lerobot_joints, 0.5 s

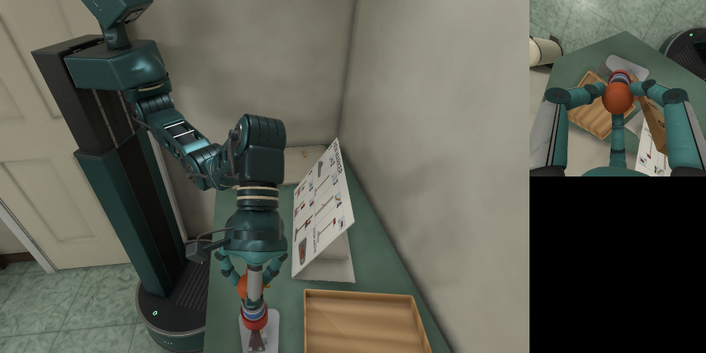R joints 38 80 55 -29 -96 -163, 515 -439 1087, -10 -15 -98, -33 94 -11, 37, tips 0 -27 151, 23 13 152, -23 13 151. Torso joints 533. Base. Camera 624 -687 1517, -23 76 -61, 96 26 -4
{"j1.pos": 38.0, "j2.pos": 80.2, "j3.pos": 55.5, "j4.pos": -28.8, "j5.pos": -96.2, "j6.pos": -163.5, "grip.pos": 25, "thumb_x.pos": 0.0, "thumb_y.pos": -26.9, "thumb_z.pos": 151.5, "index_x.pos": 23.4, "index_y.pos": 13.5, "index_z.pos": 151.5, "middle_x.pos": -23.2, "middle_y.pos": 13.4, "middle_z.pos": 151.2, "t1.pos": 532.6, "forward.pos": 0.0, "left.pos": 0.0, "turn_left.pos": 0.0}

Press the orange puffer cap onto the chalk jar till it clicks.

{"j1.pos": 38.0, "j2.pos": 79.1, "j3.pos": 56.2, "j4.pos": -28.7, "j5.pos": -95.9, "j6.pos": -163.3, "grip.pos": 15, "thumb_x.pos": 0.0, "thumb_y.pos": -7.8, "thumb_z.pos": 143.4, "index_x.pos": -1.6, "index_y.pos": 0.5, "index_z.pos": 137.5, "middle_x.pos": 2.6, "middle_y.pos": -1.3, "middle_z.pos": 137.3, "t1.pos": 532.6, "forward.pos": 0.0, "left.pos": 0.0, "turn_left.pos": 0.0}
